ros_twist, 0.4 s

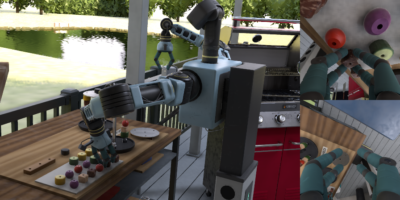R 442 -372 339, -1 0 -100, -88 -48 0, 27, tips 19 -22 131, 19 22 131, -19 22 131, -19 -22 131. L 343 261 41, -11 -32 -94, 94 -33 0, 8, tips 19 13 131, 19 -12 132, -19 -14 131, -19 12 132. Base. Camera -467 1403 639, 47 -85 -24, -87 -50 6

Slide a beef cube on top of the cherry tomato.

right_twist: {linear: {x: 0.001, y: 0.000, z: 0.000}, angular: {x: 0.00, y: 0.00, z: 0.00}}
right_gripper: {position: 0.027}
right_thumb: {thumb_x: 0.000, thumb_y: 0.000, thumb_z: 0.000}
right_index: {index_x: 0.000, index_y: 0.000, index_z: 0.000}
right_middle: {middle_x: 0.000, middle_y: 0.000, middle_z: 0.000}
right_ring: {ring_x: 0.000, ring_y: 0.000, ring_z: 0.000}
left_twist: {linear: {x: 0.000, y: 0.000, z: 0.035}, angular: {x: 0.00, y: 0.00, z: 0.00}}
left_gripper: {position: 0.000}
left_thumb: {thumb_x: 0.000, thumb_y: -0.013, thumb_z: -0.008}
left_index: {index_x: 0.000, index_y: 0.013, index_z: -0.010}
left_middle: {middle_x: 0.000, middle_y: 0.019, middle_z: -0.009}
left_ring: {ring_x: 0.000, ring_y: -0.021, ring_z: -0.010}
cmd_vel: {linear: {x: 0.000, y: 0.000}, angular: {z: 0.000}}
